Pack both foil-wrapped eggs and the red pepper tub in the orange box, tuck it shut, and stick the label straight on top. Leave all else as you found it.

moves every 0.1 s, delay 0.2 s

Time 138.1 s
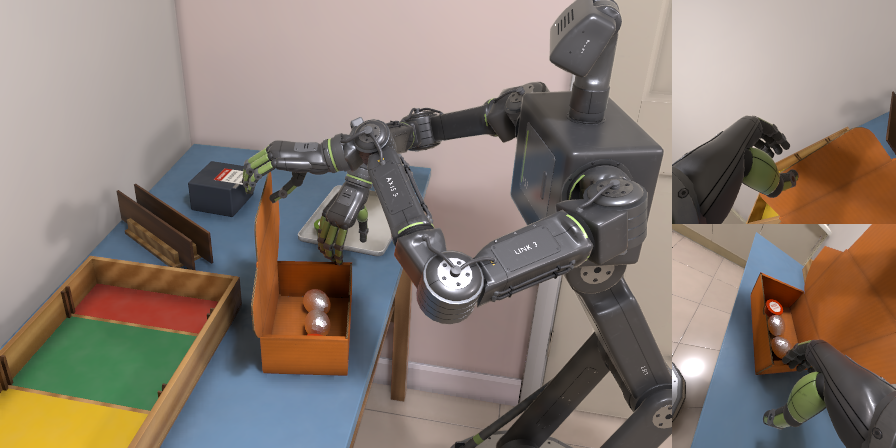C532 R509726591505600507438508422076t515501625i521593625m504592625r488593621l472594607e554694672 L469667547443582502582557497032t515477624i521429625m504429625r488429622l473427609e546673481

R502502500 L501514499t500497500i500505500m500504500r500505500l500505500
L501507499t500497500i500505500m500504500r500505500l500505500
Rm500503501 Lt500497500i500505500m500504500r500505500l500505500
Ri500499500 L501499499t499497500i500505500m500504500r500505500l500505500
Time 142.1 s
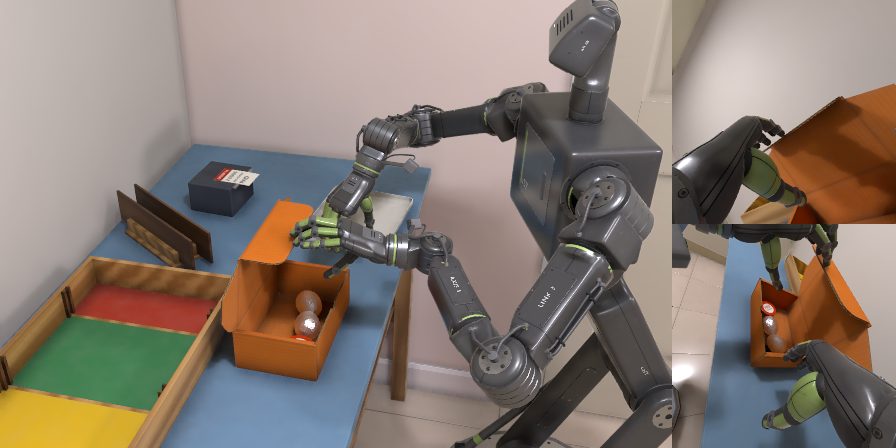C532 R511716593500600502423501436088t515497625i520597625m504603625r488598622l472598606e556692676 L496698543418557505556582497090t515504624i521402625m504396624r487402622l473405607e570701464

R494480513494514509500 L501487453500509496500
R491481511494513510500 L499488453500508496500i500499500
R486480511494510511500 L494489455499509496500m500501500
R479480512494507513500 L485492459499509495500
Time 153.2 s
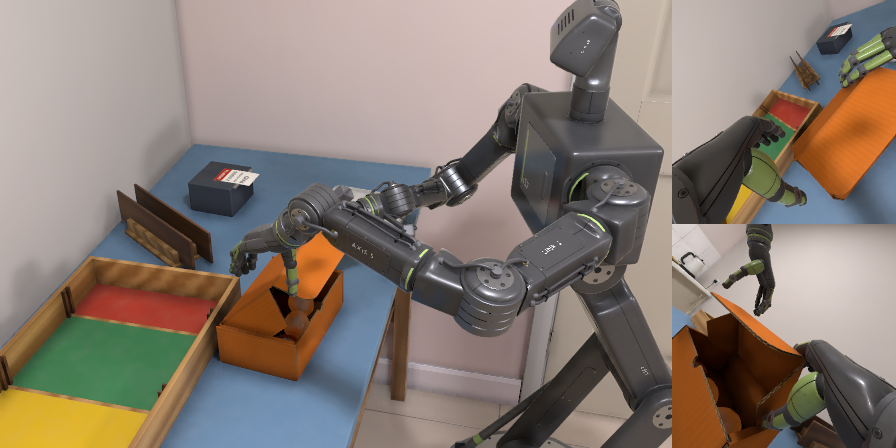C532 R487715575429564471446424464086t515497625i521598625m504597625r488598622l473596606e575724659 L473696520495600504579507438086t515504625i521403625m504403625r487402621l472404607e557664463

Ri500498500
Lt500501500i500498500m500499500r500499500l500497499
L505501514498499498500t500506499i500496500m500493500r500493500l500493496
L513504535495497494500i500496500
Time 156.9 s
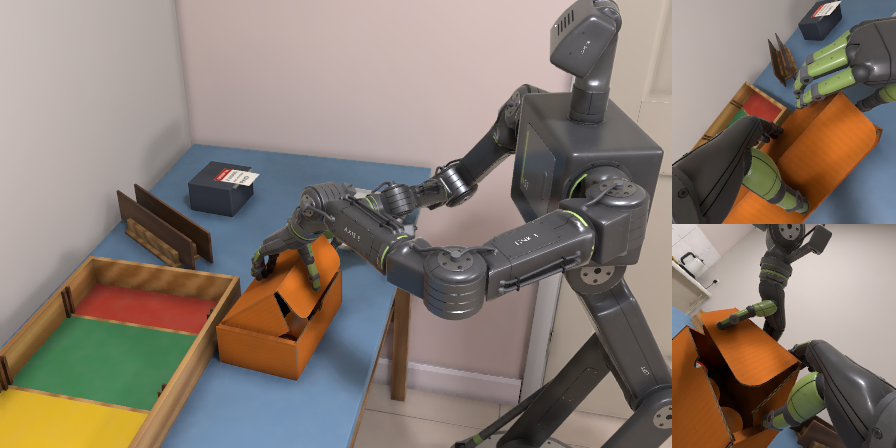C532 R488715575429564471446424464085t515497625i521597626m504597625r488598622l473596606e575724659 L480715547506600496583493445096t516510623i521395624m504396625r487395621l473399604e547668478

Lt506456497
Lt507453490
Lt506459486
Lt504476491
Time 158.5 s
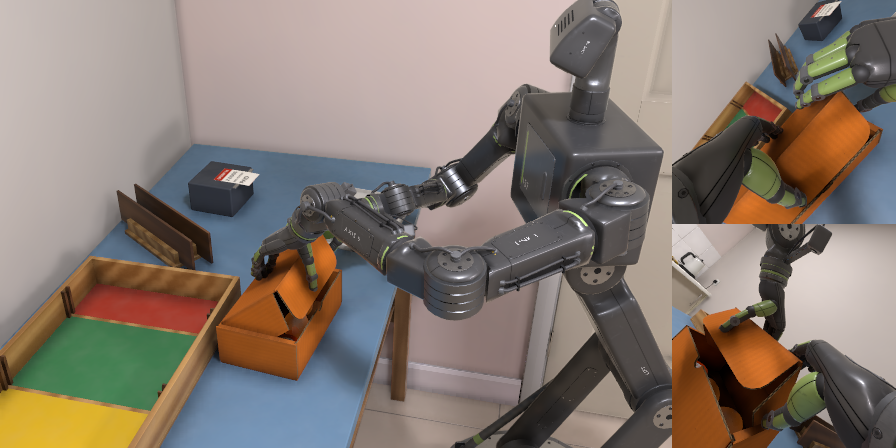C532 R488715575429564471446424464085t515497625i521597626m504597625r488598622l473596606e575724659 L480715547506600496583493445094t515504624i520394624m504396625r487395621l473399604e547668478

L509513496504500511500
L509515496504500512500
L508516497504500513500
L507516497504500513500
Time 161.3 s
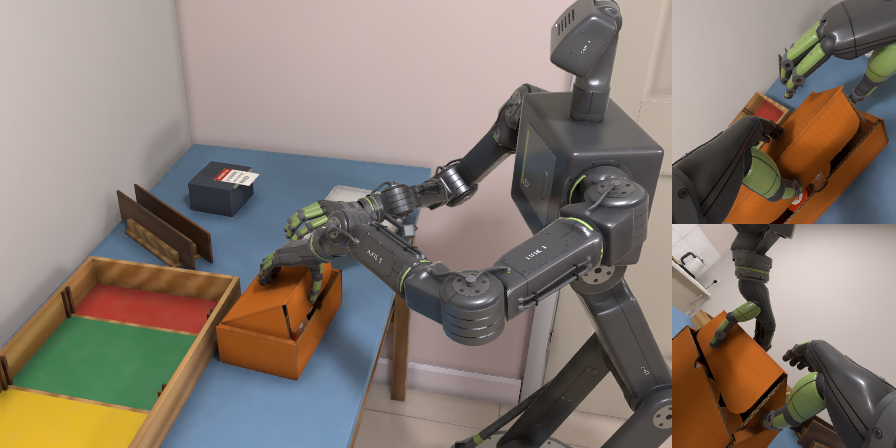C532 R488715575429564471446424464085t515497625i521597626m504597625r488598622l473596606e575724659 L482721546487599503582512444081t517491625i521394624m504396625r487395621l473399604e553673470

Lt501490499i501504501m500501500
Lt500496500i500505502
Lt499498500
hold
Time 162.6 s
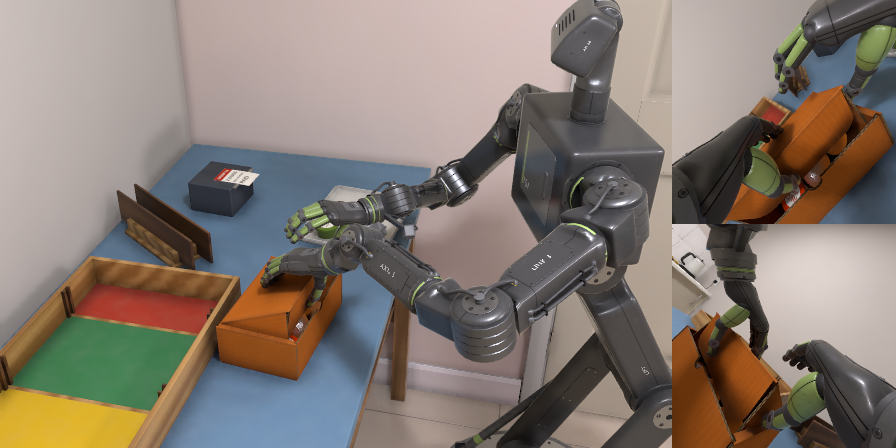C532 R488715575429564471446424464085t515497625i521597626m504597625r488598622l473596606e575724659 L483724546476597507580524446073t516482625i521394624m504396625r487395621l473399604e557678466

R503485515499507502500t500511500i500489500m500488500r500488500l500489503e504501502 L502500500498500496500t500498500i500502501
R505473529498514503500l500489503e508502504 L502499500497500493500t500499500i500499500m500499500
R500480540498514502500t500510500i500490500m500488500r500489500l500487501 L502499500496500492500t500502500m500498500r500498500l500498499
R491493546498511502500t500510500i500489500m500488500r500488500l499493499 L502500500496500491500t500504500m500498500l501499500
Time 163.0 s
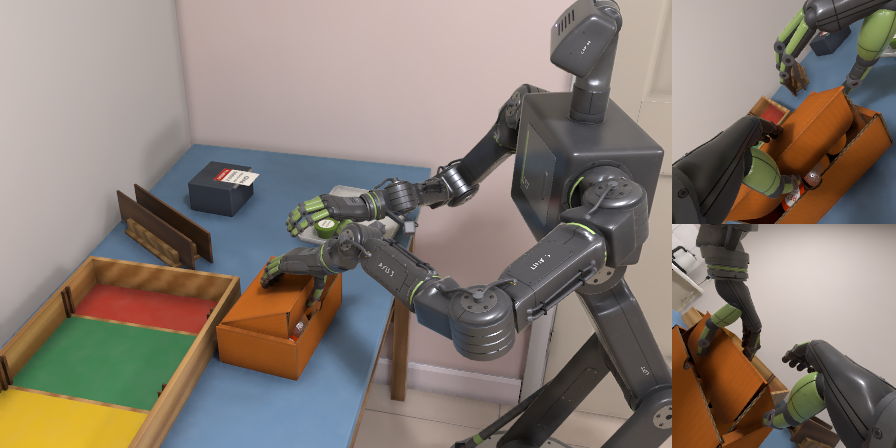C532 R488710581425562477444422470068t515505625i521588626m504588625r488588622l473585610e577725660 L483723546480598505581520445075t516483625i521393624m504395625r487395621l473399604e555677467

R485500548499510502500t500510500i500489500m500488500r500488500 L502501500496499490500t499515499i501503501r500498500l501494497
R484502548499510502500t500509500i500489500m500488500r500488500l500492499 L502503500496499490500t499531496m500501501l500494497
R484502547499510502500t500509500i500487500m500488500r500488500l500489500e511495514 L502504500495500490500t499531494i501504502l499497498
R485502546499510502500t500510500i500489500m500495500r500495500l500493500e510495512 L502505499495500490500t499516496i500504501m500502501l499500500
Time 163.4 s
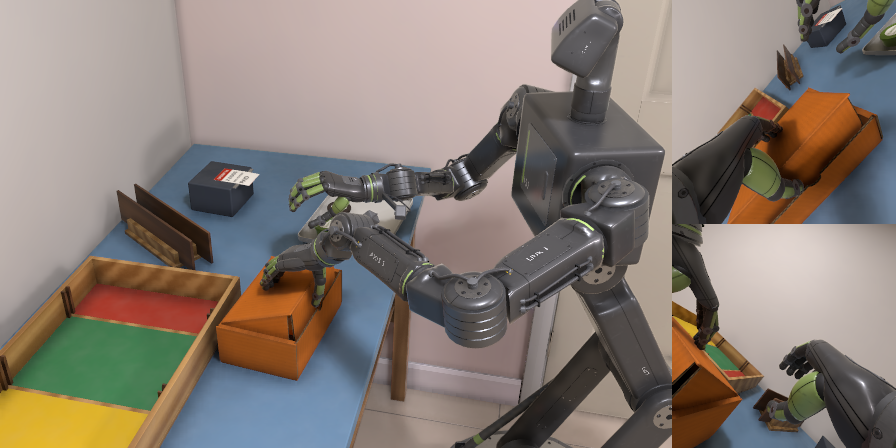C532 R483708602421560488443420481044t515516625i521576626m504574626r488574622l472577609e583723667 L484723545492600501583507445094t516501625i521392623m504392624r487393621l473394601e552673470

R485501547499510502500t500511500m500494500r500494500l500495500e509496509 L502506499496500490500t499500500l499501501
R485502547498510502500t500503499i500497499m500497499e508497507 L502506499497500491500t500494502m501502501
R485502546498510502500t500507498i500494499m500495499e506498505 L502507500497500493500t500495502m501503502
R485502546499510501500t500503499i500498499m500499499e504500502 L502506500497500495500i501496499
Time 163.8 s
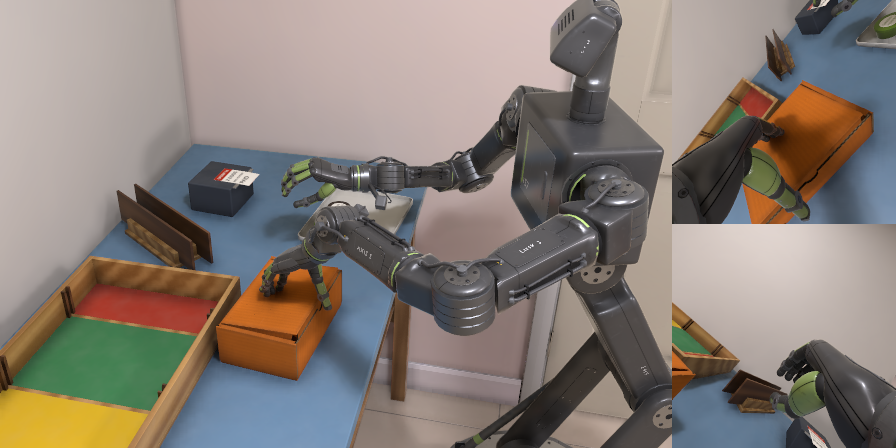C532 R476709623418557499443418492023t515527625i521565626m504565625r488566622l472568609e588721672 L484725545505600496584494445096t515514622i521399626m504392625r487393621l472395602e549672474

R484501546499510502500t500509498i500496499m500499499e502500501 L502505499498500496500i500494498
R484502546499510502500t501513497i500495498m500498499 L503506499499500497500m501504501
R484503546499510502500t501513496i500494498m500497499 Li500497499
R484504545499510502500t499494502i500505501m500502501 L503506498
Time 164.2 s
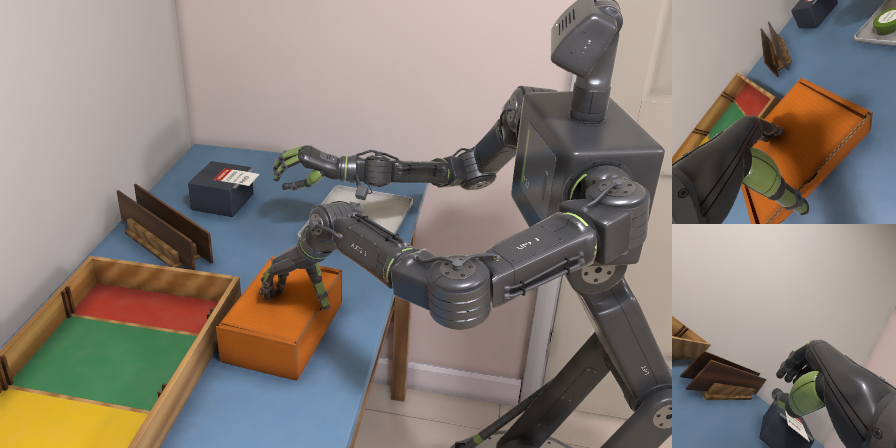C532 R469710645417555510445417502010t516536622i521559624m504563624r488565622l472567609e589721673 L484725546507600494584491446096t515512623i521396625m503392625r487393621l472395602e548671476

R485507545499510501500i500507502
R486510544499509501500
R485514543499509502500e491507487
R486516540499509502500 Lm502504502
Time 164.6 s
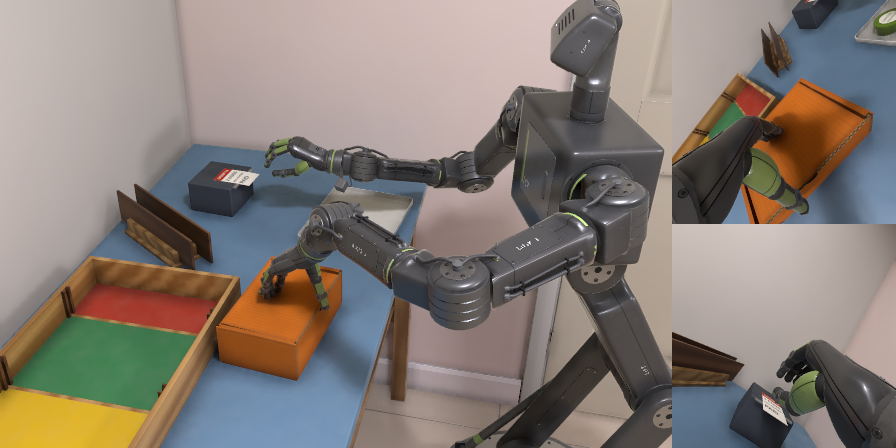C532 R462714665418554521447416511018t515531624i521563625m504564625r488565622l472567609e587722670 L484726546507600494584491446096t515512623i521394624m503393625r487393621l472395602e549671476

R492510523
R498502507
hold
R502499499
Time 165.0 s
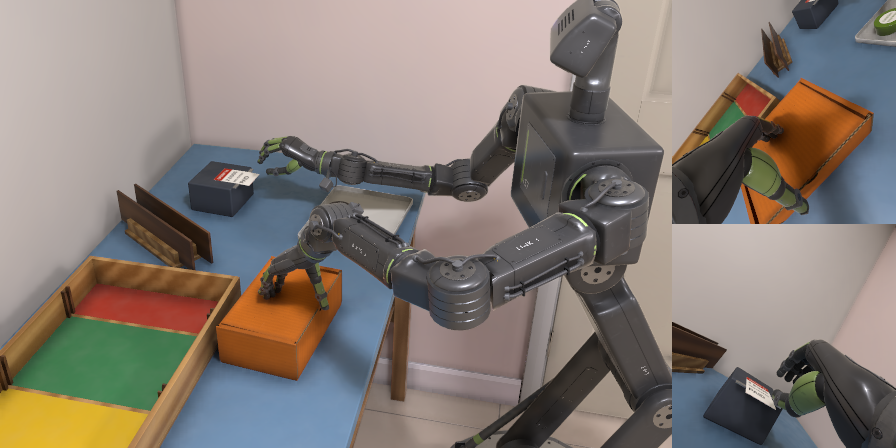C532 R457719677419553526450415516019t515530624i521564625m504565625r488565622l472567609e584724666 L484726546507600495584491446096t515512623i521394624m504393625r487393621l472395602e549671476

R500502499
R494515502 Lm502505501
R487528504
R483527505
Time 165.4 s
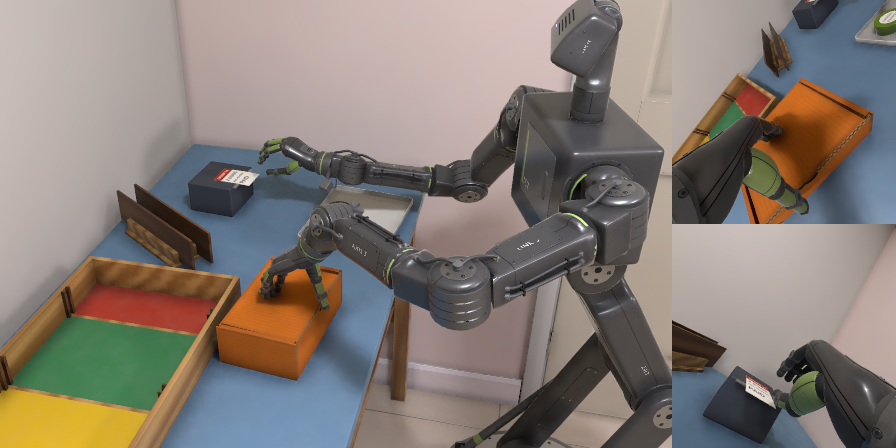C532 R456722678419553527450415516019t515530624i521564625m504565625r488565622l472567609e583726663 L484726545507600494584491446096t515512623i521394624m504393625r487393621l472395602e549671476

R482518505
R483507505
R484503503
R490500501500500500500 Lm501505502
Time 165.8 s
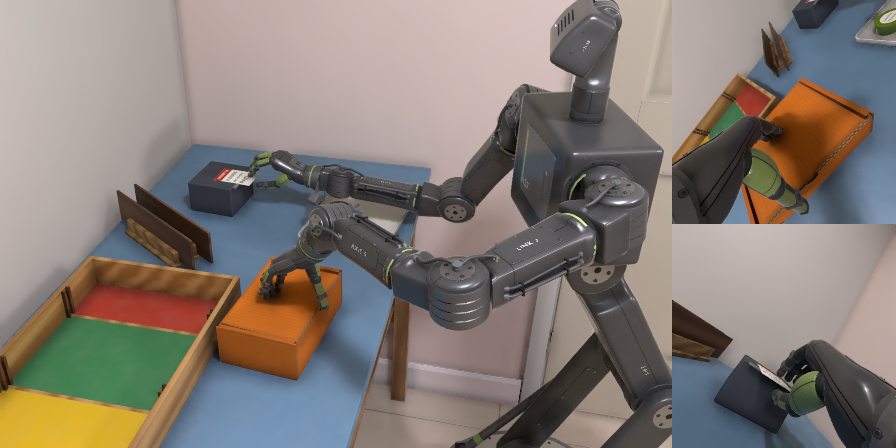C532 R448731680419553526450415516019t515530624i521564625m504565625r488565622l472567609e573729645 L484726546507600495584491446096t515512623i521394624m504393625r487393621l472395602e549671476

hold
R502498501500500500500
hold
hold
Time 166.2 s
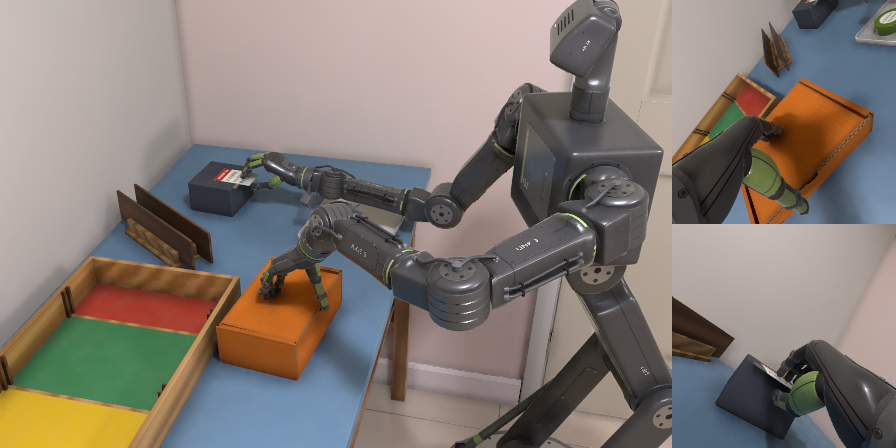C532 R445731681419553526450415516019t515530624i521564625m504565625r488565622l472567609e568728641 L484726545507600495584491446096t515512623i521394624m504393625r487393621l472395602e549671476

hold
hold
R501497499
R501496498 Lm501506501
hold
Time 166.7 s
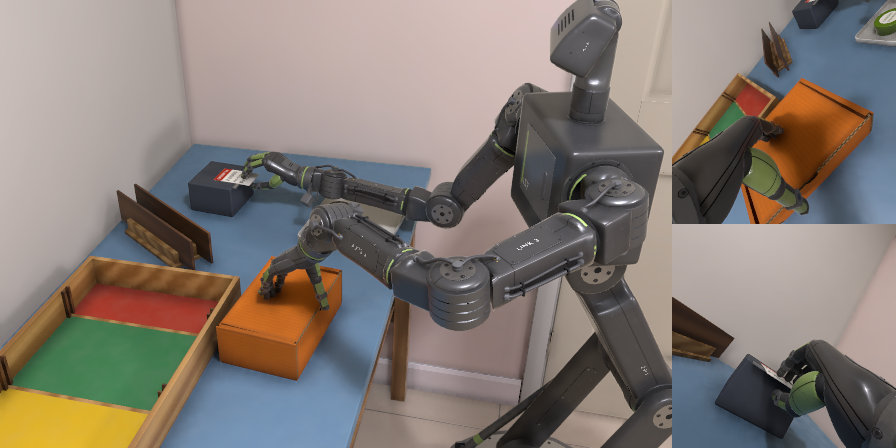C532 R445731681419553526450415516019t515530624i521564625m504565625r488565622l472567609e568728641 L484726545507600495584491446096t515512623i521394624m504393625r487393621l472395602e549671476

hold
hold
R501496499t500505500i500496500m500496500r500494500l500495500 L504498498t500490501i500510501m500513500r500511500l500508504
R501494498 L503492498499501497500t500488501i500512501r500512500l500509505
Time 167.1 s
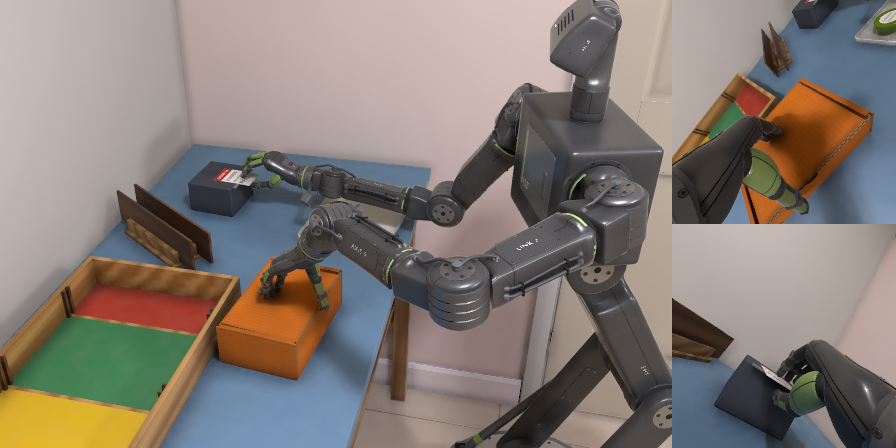C532 R445731681419553526450415516019t515530624i521564625m504565625r488565622l472567609e569728642 L484726546507600495584491446096t515512623i521394624m504393625r487393621l472395602e549671476

Ri500496500m500496500r500494500l500495500 L497486494499505498500t500487501i500513500m500513500r500512500
Rt500504500i500496500m500496500r500494500l500495500 L491484490499509499500t500495500i500501500m500500501r500507500l500506503
Rt500504500i500496500m500496500r500494500l500495500 L487490486499512498500t500490501i500504501m500502501
Rt500504500i500496500m500495500r500494500l500495500 L484496484500515498500t500497500i500503500m500501500
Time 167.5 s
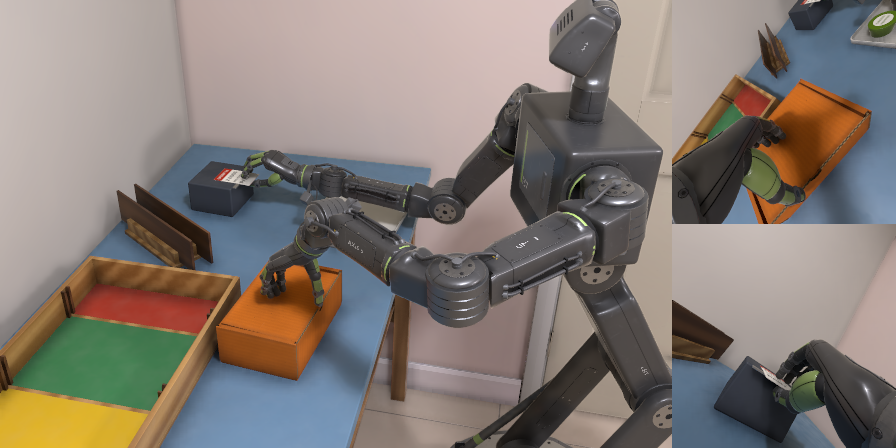C532 R445730680419553526450415516009t515535624i521559625m504560625r488557622l472561609e570728645 L482721543509599492579488440076t515499624i521408625m504407625r487407622l472405607e548669476

Rt500504500i500495500m500495500l500495500 L483499483500516499500t500493500i500507500m500504499
Rt500504500i500495500m500495500r500499499l500496500 L484499483500516500500t500490500i500507500m500505499
Rt501501500i500499500m501500500r500498499l500496500 L484498483500516500500t500503500i500498500m500501500
Rt501506498i500498499m500499499 L484498483500516499500
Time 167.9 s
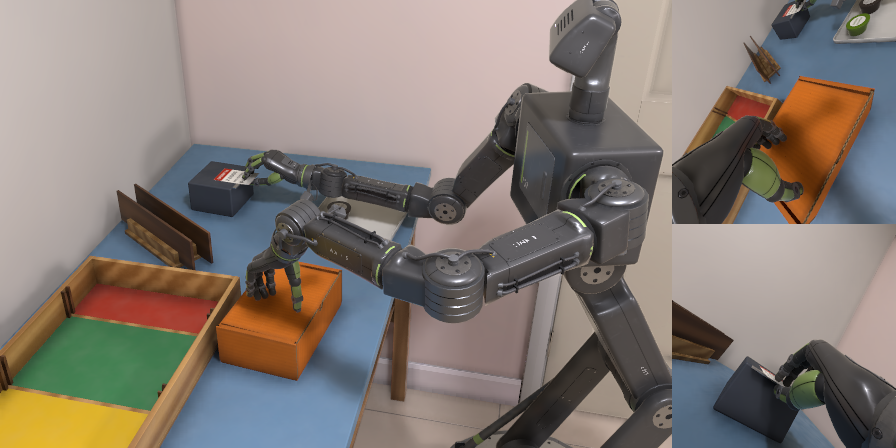C532 R445729680419553526450415516002t514538625i521555626m504555626r487553622l472554609e570728645 L475721536509599490563487424063t515490625i521414626m504410625r487409622l472407608e546670480

Rt502511495i499495497m500498498 L484499483499516499500
Rt502514495i499493497m500496498r501497499 L486499485499514500500
Rt502512496i499493497 L492499490500509500500
Ri500492497m501496498
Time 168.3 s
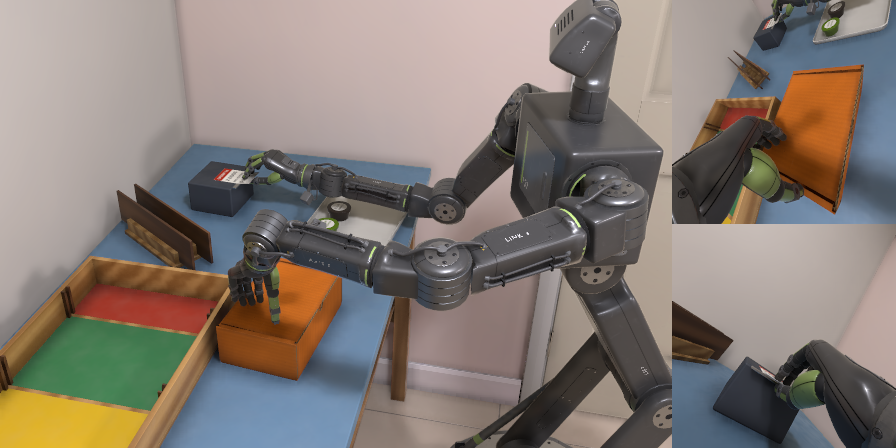C532 R445729680419553526450415516000t515541623i521555625m504555625r487553622l472552609e570728645 L467720529508599488544486411071t515496625i521410626m504410625r487409622l472407608e542670490

hold
Rt501510496m500495498
hold
hold
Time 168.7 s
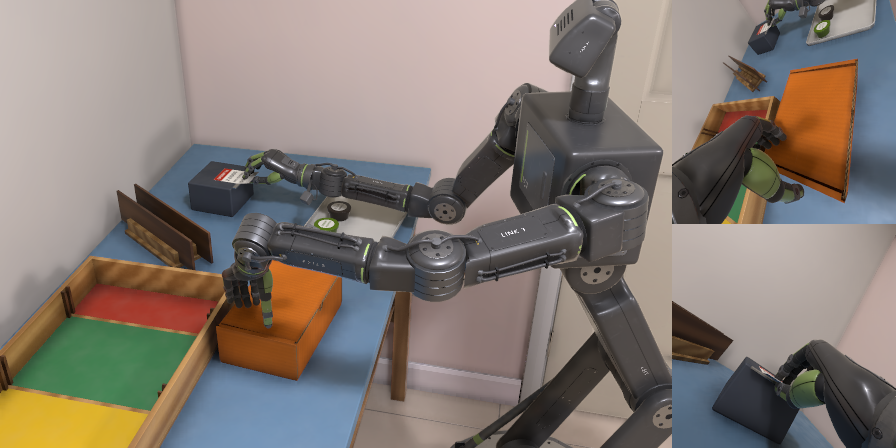C532 R445729681419553526450415516000t515542623i522554625m504555625r488553622l472552609e570728645 L466720528508599488541486410072t515496625i521410626m504410625r487409622l472407608e542670491

hold
L502500499
hold
L502499499
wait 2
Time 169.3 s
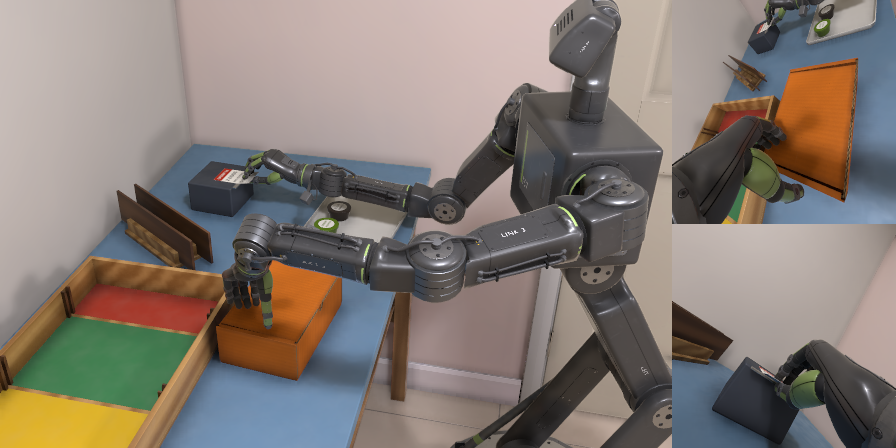C532 R445729681419553526450415516000t515541623i522554625m504554625r488552622l472552609e570728645 L466721528508599488541486410072t515496625i521410626m504410625r487409622l472407608e542670491

R501486500
R501475499
R503471498
R504467496
R504466488
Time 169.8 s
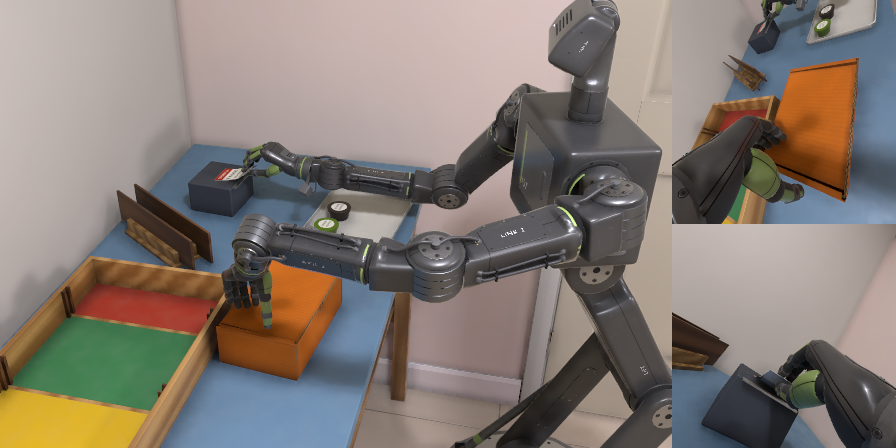C532 R445721681419553526450415516000t515542623i521553625m504554625r488550621l472552609e573722661 L466721528508599488541486410072t515496625i521410626m504410625r487409622l472407608e542670491

R507473473
R510482460500500501500
R513491453e502509488
R514496450e502512484 L502499499
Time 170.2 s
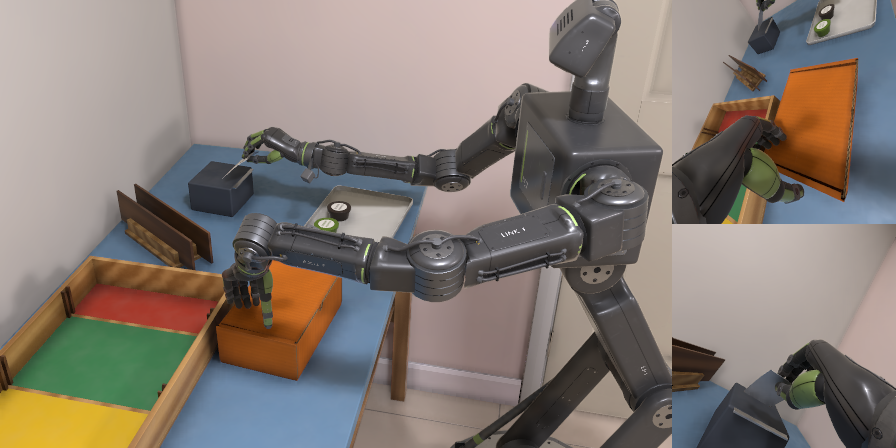C532 R448711670419553526450415516000t515542623i521553625m504554625r488550621l472552609e574719666 L466721528508599488541486410072t515496625i521410626m504410625r487409622l472407608e542670491

R514497450501499501500e501513479
R513498450e500514475
R513498450500500501500e498513473
R513499450500500501500e498512472
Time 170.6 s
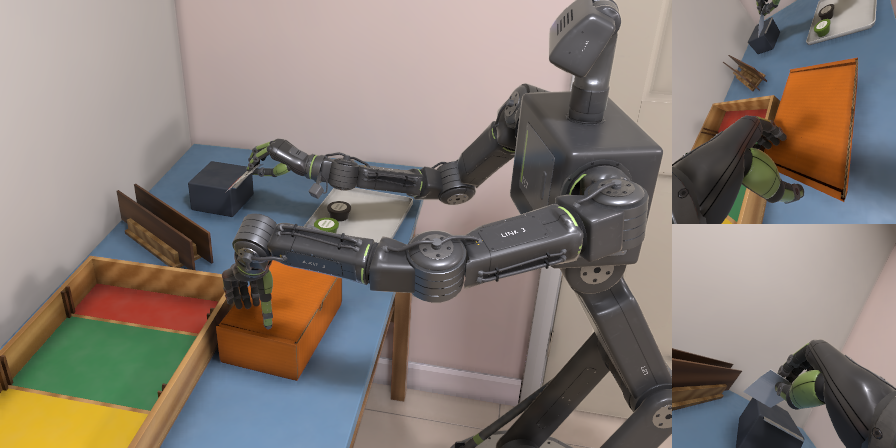C532 R453710648418552526450414515000t515542623i521553625m504554625r488550621l472552609e575725658 L466721528508599488541486410072t515496625i521410626m504410625r487409622l472407608e542670491

R513498450e498511471
R513498450500500501500e498510470
R513498451e498508469
R513498451500500501500e498506468
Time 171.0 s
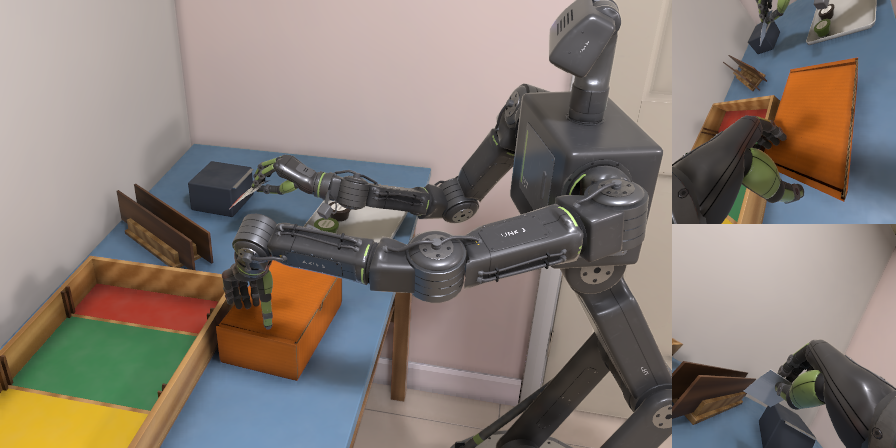C532 R459710626418551526452414516000t515542623i521553625m504554625r488550621l472552609e575730645 L466721528508599488541486410072t515496625i521410626m504410625r487409622l472407608e542670491

R513498450e493501477
R513498449501499501500e485495488
R513498451e480491492
R514499451500500501500e480491486
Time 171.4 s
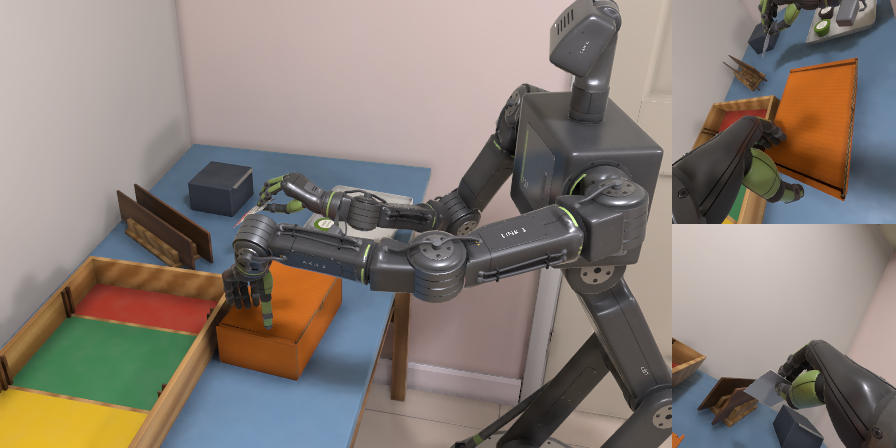C532 R464709604417550526453413515000t515542623i521553625m504554625r488550621l472552609e572731635 L466721528508599488541486410072t515496625i521410626m504410625r487409622l472407608e542670491

R514498451e487495474
R513498452e494498466
R513498450e497498462
R513498451500499501500t501508497i499493497e497496463
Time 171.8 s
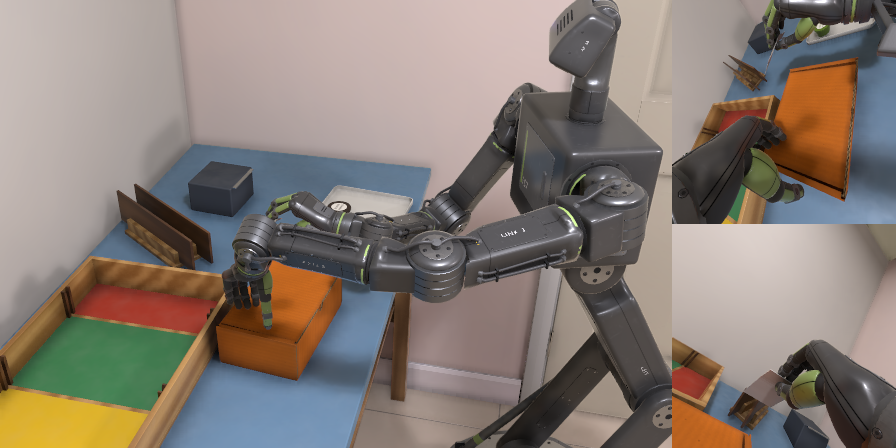C532 R469709582417549526454413515000t515542623i521553625m504554625r488550621l472552609e567729625 L466721528508599488541486410072t515496625i521410626m504410625r487409622l472407608e542670491

R514499451e490491468
R514501453e483485474
R514506459500500500500e483484478
R514512468e488487483
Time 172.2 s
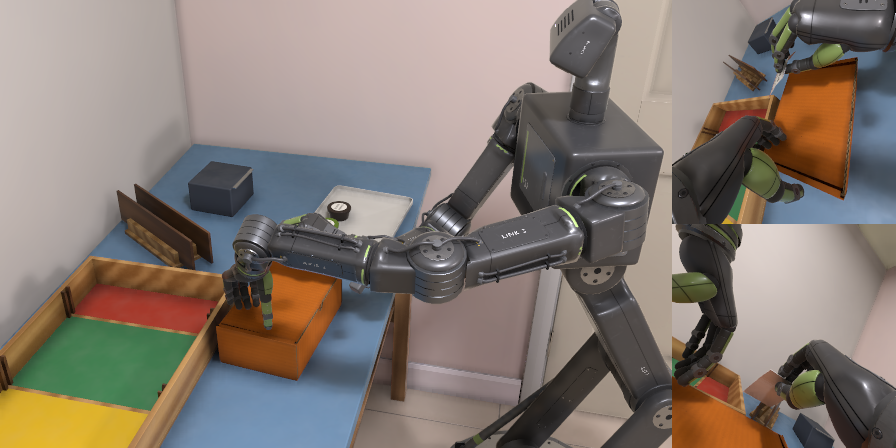C532 R475709560416548526455412514000t515542623i521553625m504554625r488550621l472552609e563725611 L467721528508599488541486410072t515496625i521410626m504410625r487409622l472407608e542670491

R513518483e494493493
R512522493e497497499
R510524498e498498502
R509521499e498499501
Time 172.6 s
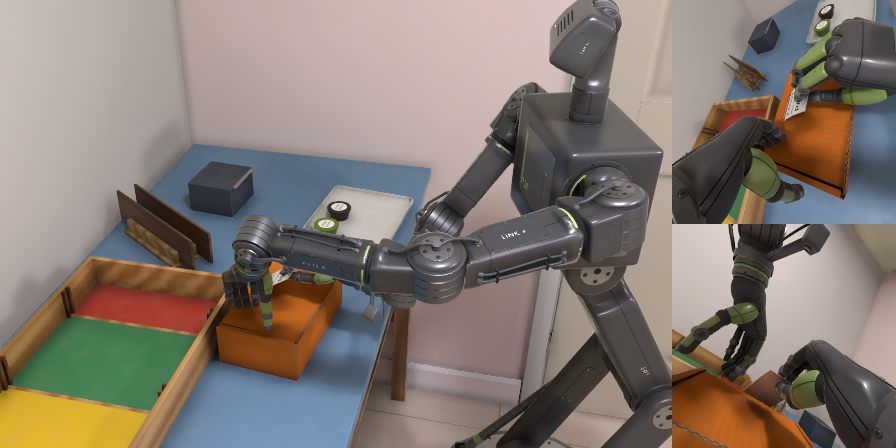C532 R480717551416547526455412514000t515542623i521553625m504554625r488550621l472552609e559722607 L466721527508599488541486410072t515496625i521410626m504410625r487409622l472407608e542670491

R505511499m501495497
R502502500500500500500
hold
hold
